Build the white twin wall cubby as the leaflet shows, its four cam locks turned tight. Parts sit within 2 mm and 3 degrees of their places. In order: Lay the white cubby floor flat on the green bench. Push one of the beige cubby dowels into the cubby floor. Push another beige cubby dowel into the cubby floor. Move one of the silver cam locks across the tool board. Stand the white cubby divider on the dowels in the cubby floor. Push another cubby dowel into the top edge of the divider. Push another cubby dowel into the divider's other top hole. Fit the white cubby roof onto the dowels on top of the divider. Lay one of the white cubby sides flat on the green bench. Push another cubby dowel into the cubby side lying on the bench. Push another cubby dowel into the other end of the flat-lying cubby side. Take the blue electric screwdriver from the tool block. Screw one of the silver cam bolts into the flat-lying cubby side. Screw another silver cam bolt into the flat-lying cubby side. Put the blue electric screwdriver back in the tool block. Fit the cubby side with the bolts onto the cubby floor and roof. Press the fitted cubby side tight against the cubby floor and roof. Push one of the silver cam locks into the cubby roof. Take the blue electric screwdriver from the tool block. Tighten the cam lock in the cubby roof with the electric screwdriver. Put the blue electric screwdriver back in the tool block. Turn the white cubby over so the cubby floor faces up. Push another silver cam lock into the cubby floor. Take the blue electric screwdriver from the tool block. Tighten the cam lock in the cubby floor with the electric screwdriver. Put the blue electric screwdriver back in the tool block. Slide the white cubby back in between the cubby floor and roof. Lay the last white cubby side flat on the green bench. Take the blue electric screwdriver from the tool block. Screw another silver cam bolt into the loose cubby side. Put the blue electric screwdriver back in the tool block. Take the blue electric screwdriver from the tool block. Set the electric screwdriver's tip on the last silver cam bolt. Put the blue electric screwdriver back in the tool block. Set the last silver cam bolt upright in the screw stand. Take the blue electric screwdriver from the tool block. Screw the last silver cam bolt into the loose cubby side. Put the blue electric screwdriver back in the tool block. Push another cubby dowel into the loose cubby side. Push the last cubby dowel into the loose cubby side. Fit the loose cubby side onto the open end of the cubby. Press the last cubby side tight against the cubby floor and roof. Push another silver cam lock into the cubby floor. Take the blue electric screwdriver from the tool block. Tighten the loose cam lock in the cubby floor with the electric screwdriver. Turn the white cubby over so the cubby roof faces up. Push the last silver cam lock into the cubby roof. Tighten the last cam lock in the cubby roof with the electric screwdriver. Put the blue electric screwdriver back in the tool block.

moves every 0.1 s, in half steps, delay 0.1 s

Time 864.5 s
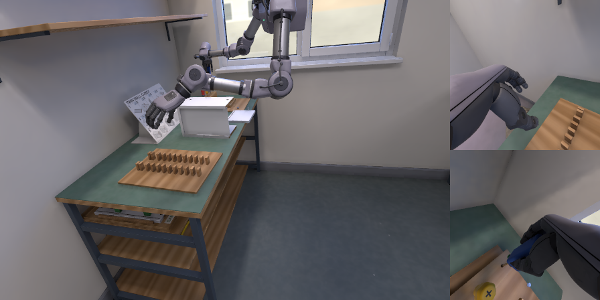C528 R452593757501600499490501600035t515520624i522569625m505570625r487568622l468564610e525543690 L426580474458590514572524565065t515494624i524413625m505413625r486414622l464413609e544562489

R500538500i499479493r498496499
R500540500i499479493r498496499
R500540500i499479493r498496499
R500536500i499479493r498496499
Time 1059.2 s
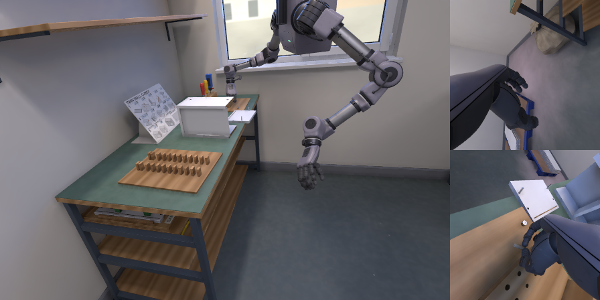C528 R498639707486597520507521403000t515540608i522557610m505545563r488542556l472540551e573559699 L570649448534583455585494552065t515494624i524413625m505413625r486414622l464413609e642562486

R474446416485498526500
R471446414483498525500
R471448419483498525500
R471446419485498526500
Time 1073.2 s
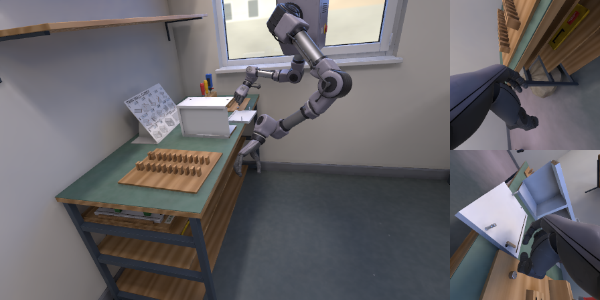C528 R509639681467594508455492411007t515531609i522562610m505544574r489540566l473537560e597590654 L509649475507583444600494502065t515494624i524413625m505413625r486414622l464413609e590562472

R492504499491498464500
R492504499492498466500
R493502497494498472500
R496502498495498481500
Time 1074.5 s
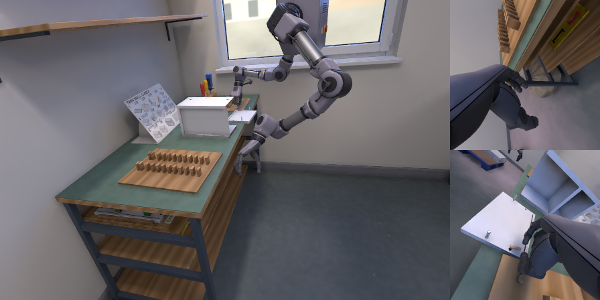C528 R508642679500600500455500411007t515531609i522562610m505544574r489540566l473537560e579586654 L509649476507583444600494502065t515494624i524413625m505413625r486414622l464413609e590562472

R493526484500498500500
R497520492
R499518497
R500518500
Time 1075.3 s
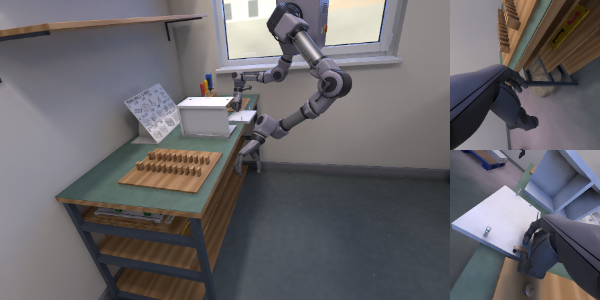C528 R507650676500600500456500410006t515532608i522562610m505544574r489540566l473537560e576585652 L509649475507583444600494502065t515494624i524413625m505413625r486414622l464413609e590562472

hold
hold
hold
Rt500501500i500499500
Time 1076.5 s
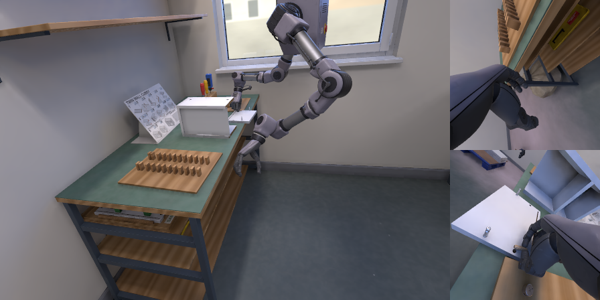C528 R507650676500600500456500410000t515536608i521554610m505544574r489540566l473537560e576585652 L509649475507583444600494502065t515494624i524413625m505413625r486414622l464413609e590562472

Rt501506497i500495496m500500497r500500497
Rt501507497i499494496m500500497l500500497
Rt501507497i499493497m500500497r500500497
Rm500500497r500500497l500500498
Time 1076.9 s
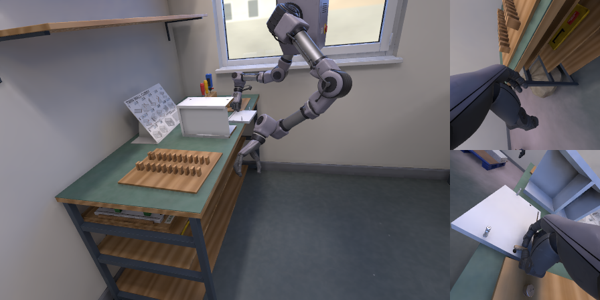C528 R507650676500600500456500410000t515537607i521554608m505544571r489540563l473537557e576585652 L509649475507583444600494502065t515494624i524413625m505413625r486414622l464413609e590562472

Rm500500497l500500498
Rm500500497r500500497l500500498
R500500500m500500497l500500498
R500488500m500500497r500501497l500501498
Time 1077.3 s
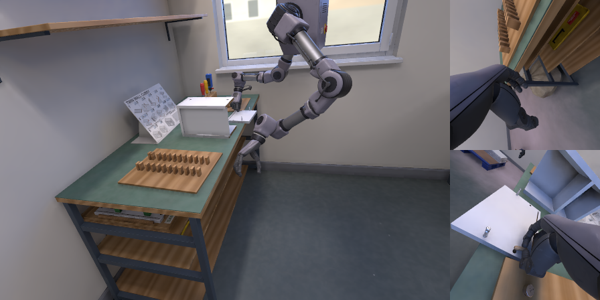C528 R507650676500600500456500410000t515537607i521553609m505544568r489540560l473537555e576585652 L509649475507583444600494502065t515494624i524413625m505413625r486414622l464413609e590562472

R500474500
R500466500m500500497r500501498l500501498
R500466500
R500476500
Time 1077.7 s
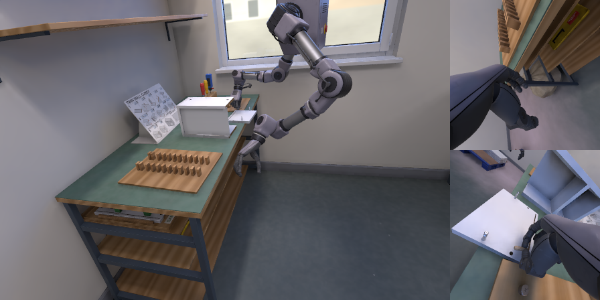C528 R507644676500600500456500410000t515537607i521553609m505544564r488541557l473538553e578586652 L509649475507583444600494502065t515494624i524413625m505413625r486414622l464413609e590562472

R500486500m500501499r500501499l500501499
hold
R500498500
hold
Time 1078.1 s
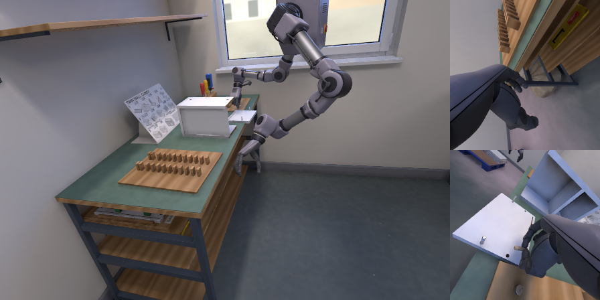C528 R507642676500600500456500410000t515537607i521553609m505545563r488542556l472539551e578586652 L509649475507583444600494502065t515494624i524413625m505413625r486414622l464413609e590562472

hold
hold
R504498500503500514500
R506494500506502528500
R511494500508502534500
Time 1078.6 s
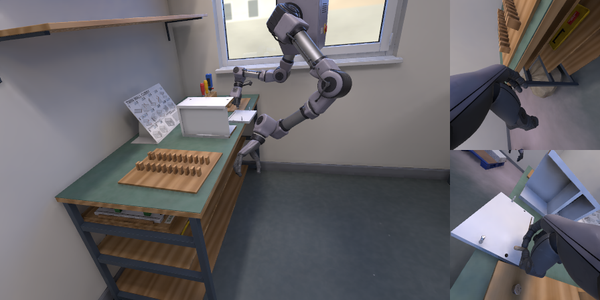C528 R507641676490599502456497410000t515537607i521553609m505545563r488542556l472539551e584588651 L509649475507583444600494502065t515494624i524413625m505413625r486414622l464413609e590562472

R508494501510502534500
R504494500509502536500
R506494500507502535500
R508494501507502535500
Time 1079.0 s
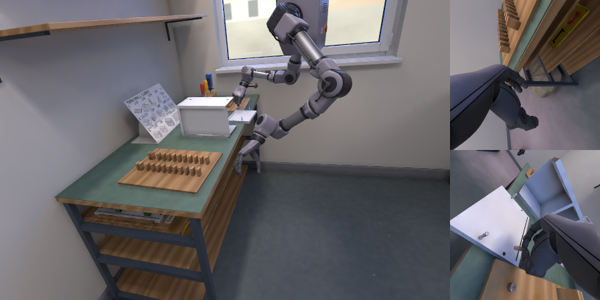C528 R507639676465593508456492411000t515537607i521553609m505545563r488542556l472539551e598591650 L509649475507583444600493502065t515494624i524413625m505413625r486414622l464413609e590562472

R506496500507502535500
R507496499508504534500
R506496500508504534500
R506496500509502536500
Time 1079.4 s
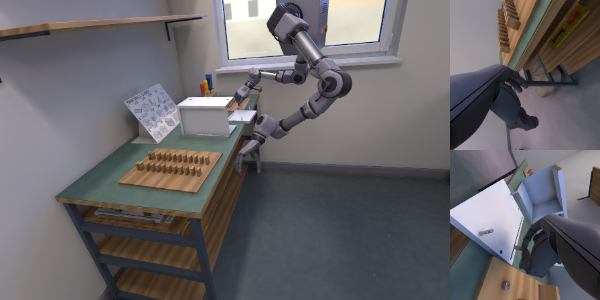C528 R508638677443581514457486411000t515537607i521553609m505545563r488542556l472539551e611592650 L509649475507583444600494502065t515494624i524413625m505413625r486414622l464413609e590562472

R506498500510502534500t502506498i499493495r500501499l500501499
R504500500508502534500
R504500500506502533500
R506502502507502531500
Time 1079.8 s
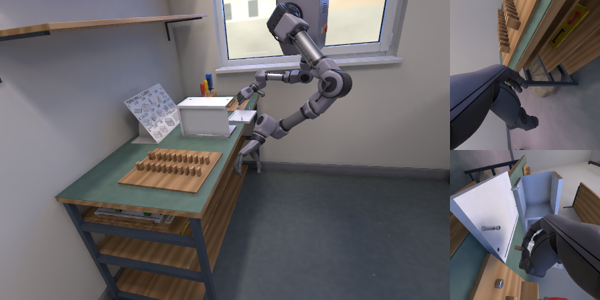C528 R508637677425563520460480411000t515537607i521553609m505545563r488543555l472540550e620590650 L509649475507583444600494502065t515494624i524413625m505413625r486414622l464413609e590562472

R504506502507502529500
R503514499506500522500
R502520501504500512500
R499518502501500507500
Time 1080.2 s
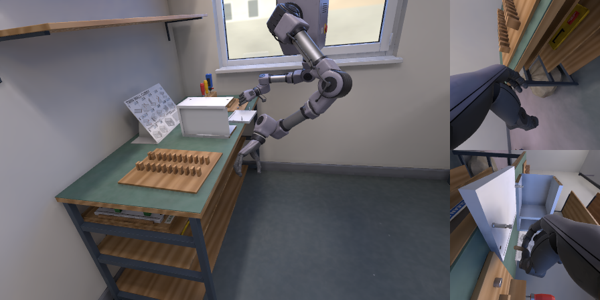C528 R509639677416550523462478410000t515537607i521553609m505545563r488543555l472540550e622590652 L509649475507583444600494502065t515494624i524413625m505413625r486414622l464413609e590562472

R500510500
hold
hold
hold
hold
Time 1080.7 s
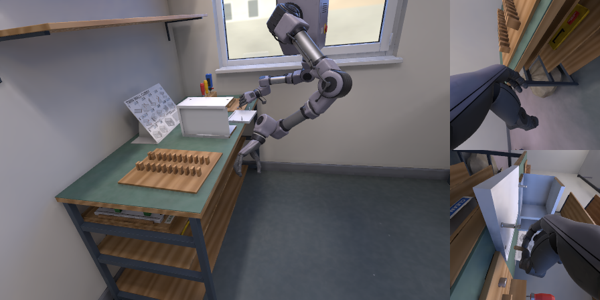C528 R509640677416549523463477410000t515537607i521553609m505545563r488543555l472540550e622590652 L509649475507583444600494502065t515494624i524413625m505413625r486414622l464413609e590562472

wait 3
R499506502
R499512502502500501500
R497516501
R499516502
R499510502
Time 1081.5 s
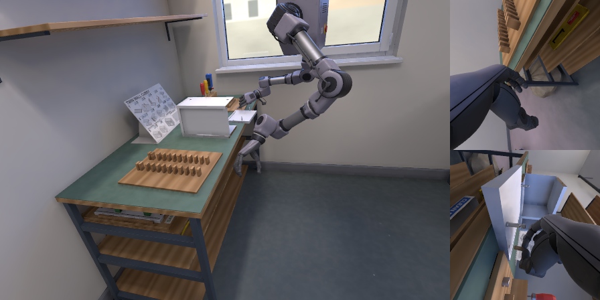C528 R508643677415548523463478410000t515537607i521553609m505545563r488543555l472540550e620590652 L509649475507583444600494502065t515494624i524413625m505413625r486414622l464413609e590562472

R500506500
R498506499
R500506500
R502506501
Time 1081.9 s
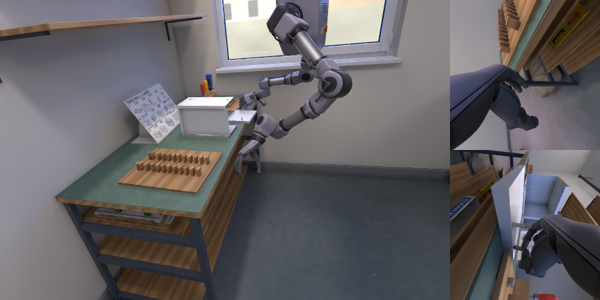C528 R508644678415548523463478410000t515537607i521553609m505545563r488543555l472540550e620590652 L509649475507583444600494502065t515494624i524413625m505413625r486414622l464413609e590562472

R504506500
R504504500
R504504500
hold
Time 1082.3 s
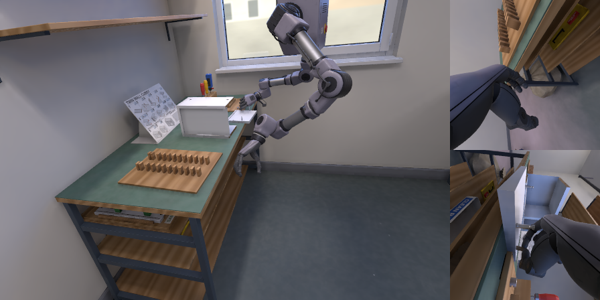C528 R509645678416548523463478410000t515537607i521553609m505545563r488543555l472540550e620590652 L509649475507583444600494502065t515494624i524413625m505413625r486414622l464413609e590562472

hold
hold
hold
hold
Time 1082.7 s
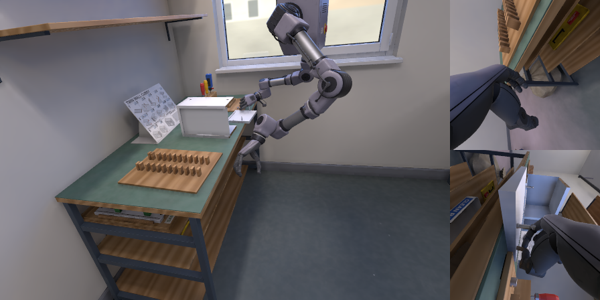C528 R509645678415548523463478410000t515538607i521553609m505545563r488543555l472540550e620590652 L509649475507583444600494502065t515494624i524413625m505413625r486414622l464413609e590562472

R504502500501502503500t503504499i499494495
R506502500502502505500t503503500i500495496
R509502499502500505500t503502500i500496497
R509502499502500505500t502502500i500497498m500500501r500500501l500500501
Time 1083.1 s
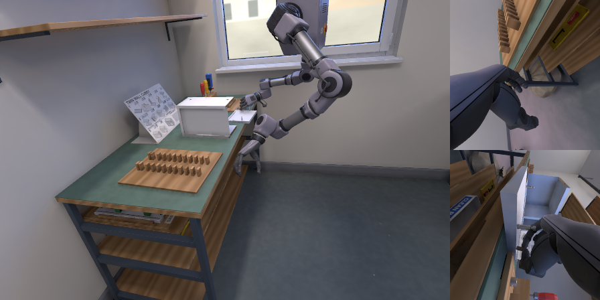C528 R510645678415546524462478410000t516537608i521553609m505545563r488543555l472540550e621590652 L509649475507583444600494502065t515494624i524413625m505413625r486414622l464413609e590562472

R509504499501500507500t501502499m500500502r500499502l500499502
R507502499t500502499i500498498r500499503
R504500500501500503500t500501499m500499503l500499502
Rr500499502l500499502
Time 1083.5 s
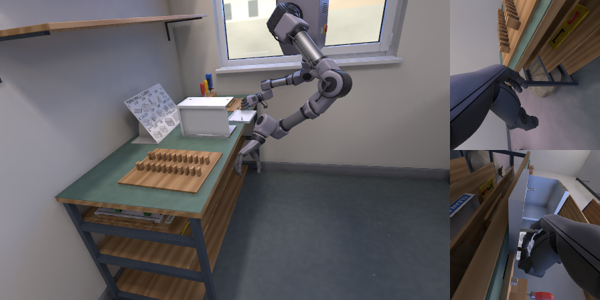C528 R511646677413543525463477410000t516536608i521554609m505545565r488542558l472539552e622589653 L509649475507583444600494502065t515494624i524413625m505413625r486414622l464413609e590562472

Ri500498499m500499502r500499502
Rm500500502
Rt500501500m500500501
Ri500499500r500500499
Rt500499500i500500499m500500499
Ri500501500
Rt500498500
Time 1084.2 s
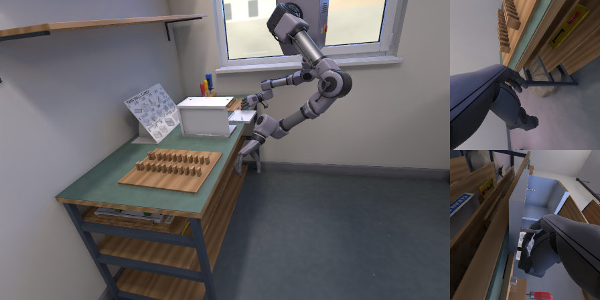C528 R511646678413542525463477410000t516536608i522555609m505544567r488541559l473539554e622589653 L509649475507583444600494502065t515494624i524413625m505413625r486414622l464413609e590562472

Rt500498500i500502500
Rt500496500i500504500
Rt500496500i501506500m500500502r500500502l500500501
Rm500500505r500499504l500499503
Rm500500506r500499506l500499504
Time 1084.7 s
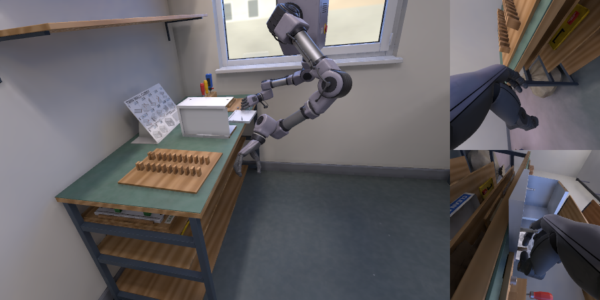C528 R511646678413542525463477410005t516532608i522560609m505544569r489541561l473538555e622589653 L509649475507583444600494502065t515494624i524413625m505413625r486414622l464413609e590562472

Rt499499500m500500505l500499504
Rr500500503
hold
Rm500500501r500500501l500500501
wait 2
R500482500
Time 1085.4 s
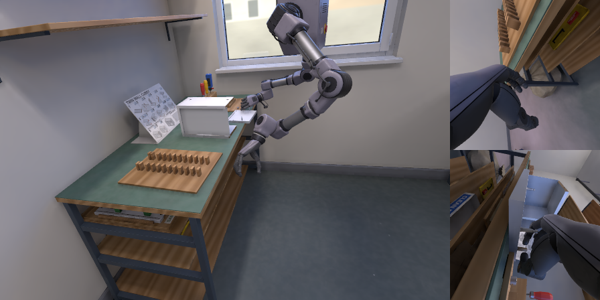C528 R511646678413542525463477410007t515530608i522561609m505544574r489540566l473537559e622589653 L509649475507583444600494502065t515494624i524413625m505413625r486414622l464413609e590562472

R500466500498498499500
R501466509497498492500
R501476518494500482500
R500490522494502478500
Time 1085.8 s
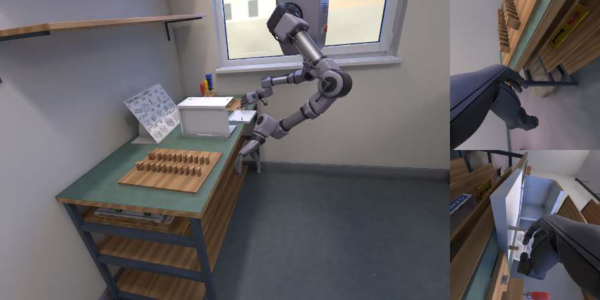C528 R512640679414546523463477410007t515530608i522561609m505544574r489540566l473537560e625588654 L509649475507583444600494502065t515494624i524413625m505413625r486414622l464413609e590562472

R501502520494500478500
R500512511497500486500
R500516504
R503520499
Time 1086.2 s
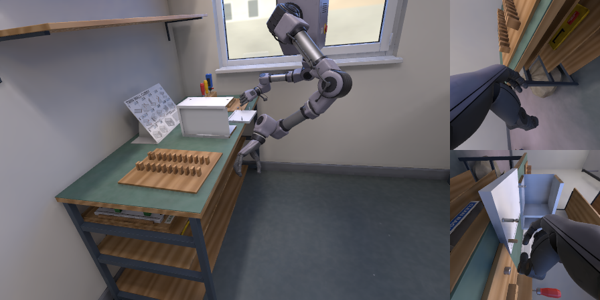C528 R512641682421557522460479411007t515530608i522561609m505544574r489540566l473537560e623589655 L509649476507583444600494502065t515494624i524413625m505413625r486414622l464413609e590562472

R503518497
R501516498
R503520499i500501501
R507524499
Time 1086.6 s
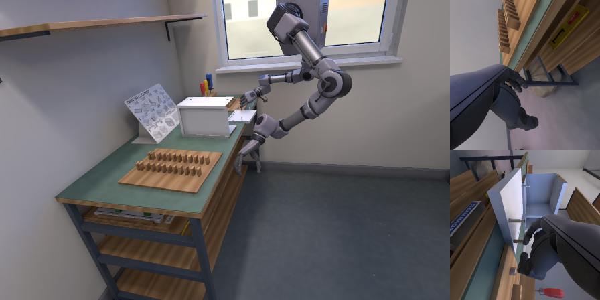C528 R512643682421557522460479411007t515530608i522561607m505544574r489540566l473537560e622589655 L509649476507583444600494502065t515494624i524413625m505413625r486414622l464413609e590562472

R508528497i500502503
R508528497501500498500i500502504
R510526498i500502505
Ri500503506
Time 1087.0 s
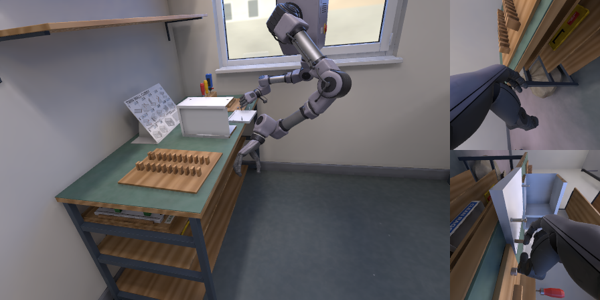C528 R511644682420557521460478411007t515530608i522561606m505544574r489540566l473537560e621589655 L508649476507583444600494502065t515494624i524413625m505413625r486414622l464413609e590562472

Ri500503506
R510524498i500503507
R505512498
R503496499i500504507
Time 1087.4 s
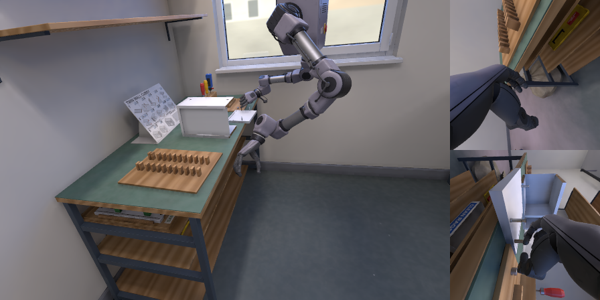C528 R512644682421557521460478411007t515530608i522561609m505544574r489540566l473537560e622589655 L508649476507583444600494502065t515494624i524413625m505413625r486414622l464413609e590562472

R500480500
R496464500
R497464501i500499497
R500478500i500497496
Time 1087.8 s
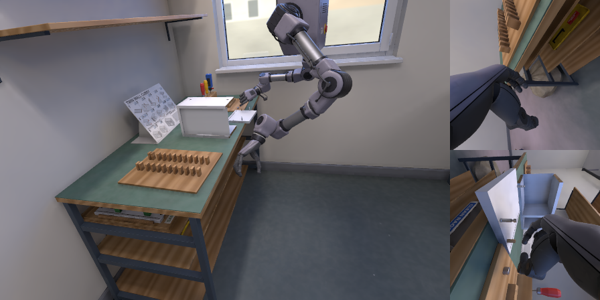C528 R512638682421558522460479411009t515530608i522564614m505544574r489540566l473537560e624588655 L509649475507583444600494502065t515494624i524413625m505413625r486414622l464413609e590562472

Ri500498496
Ri500499498
hold
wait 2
B504500504
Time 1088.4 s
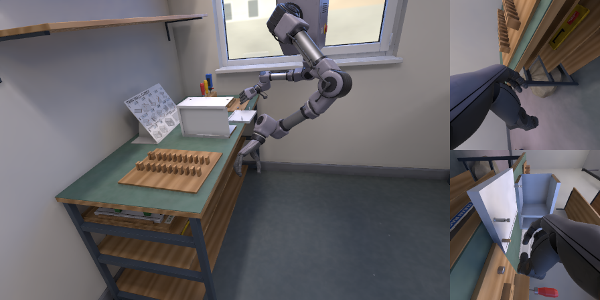C528 R512637682421557522460479411007t515531608i522562610m505544574r489540566l473537560e625588656 L509649475507583444600494502065t515494624i524413625m505413625r486414622l464413609e590562472

B515501516
B531503532
B545505547
B553507555
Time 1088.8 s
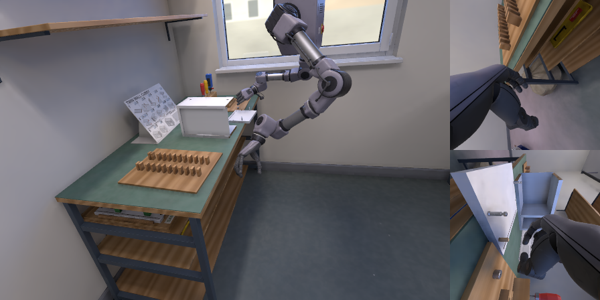C528 R498637680420557517466479408007t515531608i522562610m505544574r489540566l473537560e607588662 L508649473510583445599493509065t515494624i524413625m505413625r486414622l464413609e588562476

B554507557
B550506553
B540505542
B526503528
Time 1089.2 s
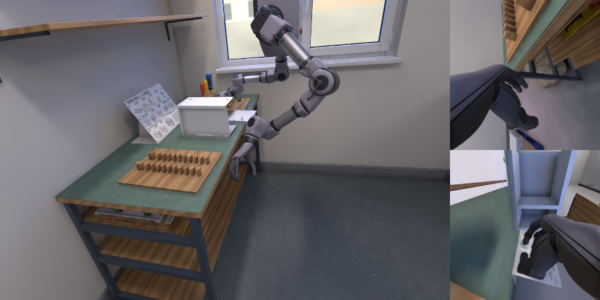C528 R459637671418557504481479404007t515531608i522562610m505544574r489540566l473537560e573588671 L503649469519583447597494525065t515494624i524413625m505413625r486414622l464413609e583562484

B510501511
hold
hold
hold
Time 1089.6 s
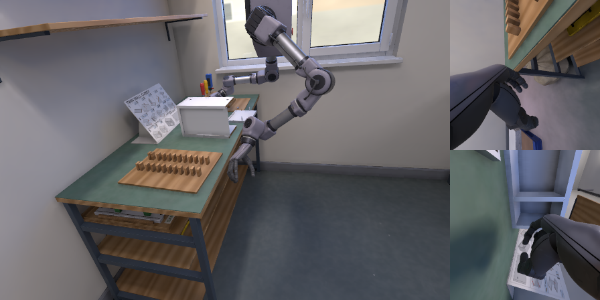C528 R453637668418557501484479403007t515531608i522562610m505544574r489540566l473537560e569588671 L503649467521583448596493528065t515494624i524413625m505413625r486414622l464413609e583562485

hold
hold
R502500501
hold
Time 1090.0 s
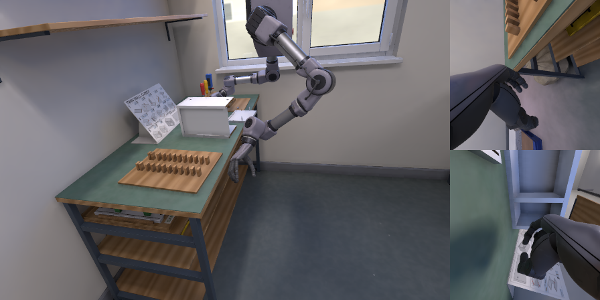C528 R453637668418557501484479404007t515531608i522562610m505544574r489540566l473537560e569588671 L503649467521583448596494528065t515494624i524413625m505413625r486414622l464413609e583562485

hold
hold
R513504516495506487500t500499500i500501500
R527506533490512472500
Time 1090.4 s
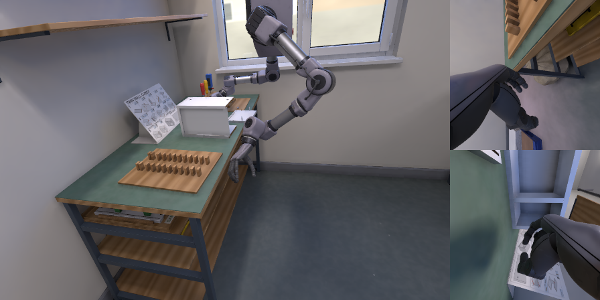C528 R454637669420560501482478404007t515530608i522562610m505544574r489540566l473537560e569587672 L503649467521583448596494528065t515494624i524413625m505413625r486414622l464413609e583562485

R533506542490514468500
R531506541490516468500
R530502538489516469500
R532500539489518469500
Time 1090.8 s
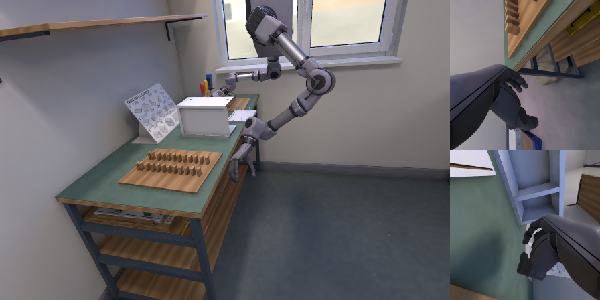C528 R461639678437578504466477409009t515530608i522563610m505544574r489540566l473537560e573584678 L503649467521583448596494528065t515494624i524413625m505413625r486414622l464413609e582562485

R529500540491520470500
R527498539491522470500
R527494539492524473500
R527492539492524473500
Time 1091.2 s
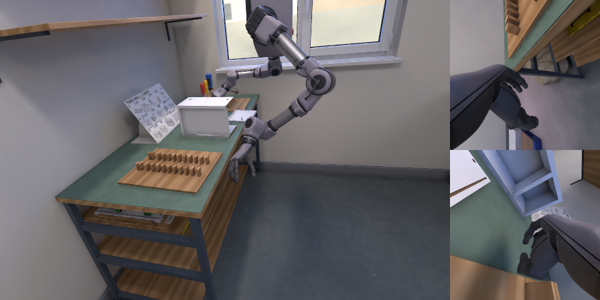C528 R468639686456590507447480417009t515530608i522563610m505544574r489540566l473537560e575581684 L503649467521583448596494528065t515494624i524413625m505413625r486414622l464413609e582562485

R525490539491526475500
R523488538493526475500
R524486536495528476500
R520484534494528478500
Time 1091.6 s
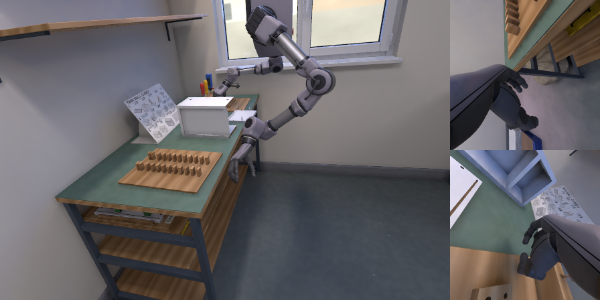C528 R474636695475597508429488430009t515530608i522563610m505544574r489540566l473537560e578576689 L503649467521583448596494528065t515494624i524413625m505413625r486414622l464413609e582562485

R518482535493530480500
R518480535495532481500
R517480533496532483500
R515478532496534483500
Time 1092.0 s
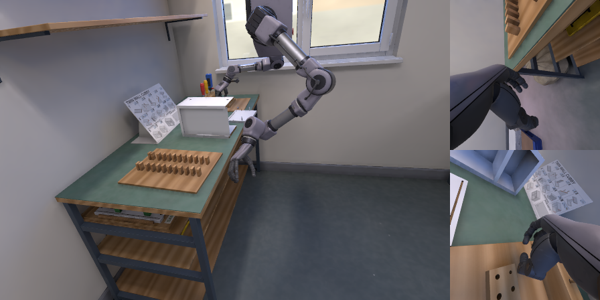C528 R479632702491599508414497449009t515530608i522563610m505544574r489540566l473537560e580571695 L503649467521583448596494528065t515494624i524413625m505413625r486414622l464413609e582562485

R510476532495534485500
R510474532495534487500
R509472530496536490500
R507470529498536490500
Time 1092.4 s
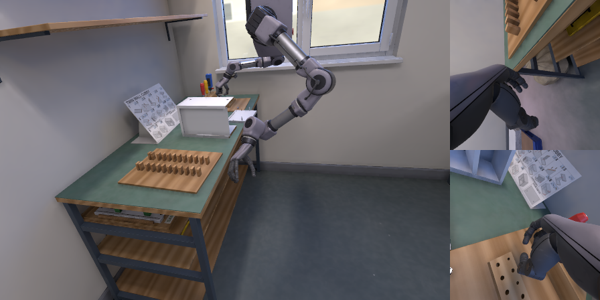C528 R481627709503600505404504473009t515530608i522563610m505544574r489540566l473537560e582566700 L503649467521583448596494528065t515494624i524413625m505413625r486414622l464413609e582562485

R504470528497536492500
R502470527496536494500
R501468524497536497500
R501470524497538497500
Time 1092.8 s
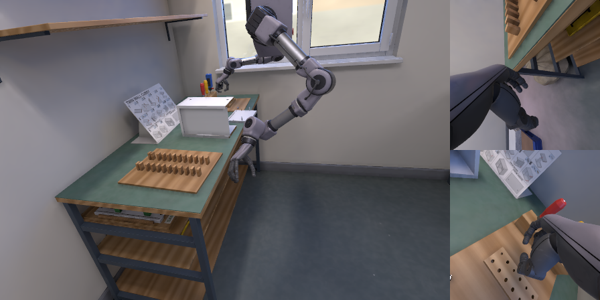C528 R482620715508600501400508499009t515530608i522563610m505544574r489540566l473537560e582560705 L503649467521583448596494528065t515494624i524413625m505413625r486414622l464413609e582562485

R503480523497536497500
R508494523495536496500
R512506522492536492500
R515514526490536492500
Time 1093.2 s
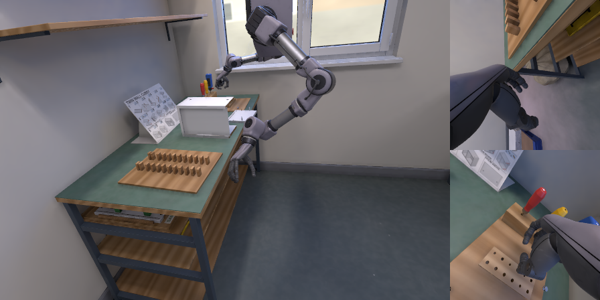C528 R484618720512599494404513526009t515530608i522563610m505544574r489540566l473537560e583558707 L503649467521583448596494528065t515494624i524413625m505413625r486414622l464413609e582562485

R515518526490534492500
R518520525492534492500
R519518523492536492500
R517518522492534492500
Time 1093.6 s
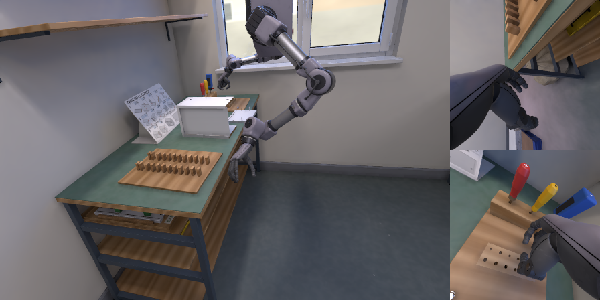C528 R487622724514598484415520549009t515530608i522563610m505544574r489540566l473537560e582559706 L503649467521583448596494528065t515494624i524413625m505413625r486414622l464413609e582562485

R518518525494534493500
R517516522494534493500
R512510514498522495500
hold
